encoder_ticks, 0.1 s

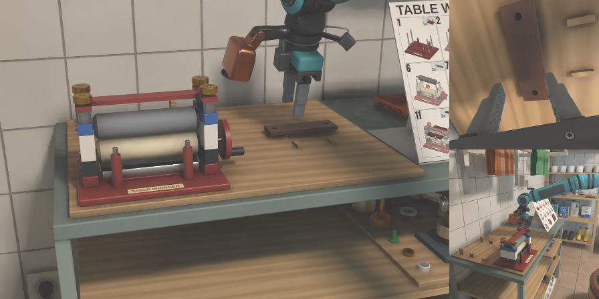R joints -7 18 91 -3 58 -76, 869 90 836, 22 -2 -97, -97 9 -22, 49. Camera -106 592 1149, 88 -32 -35, -35 -94 -1
1968,2252,3081,2014,2711,1178,49

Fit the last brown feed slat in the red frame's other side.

1968,2254,3086,2013,2705,1185,49
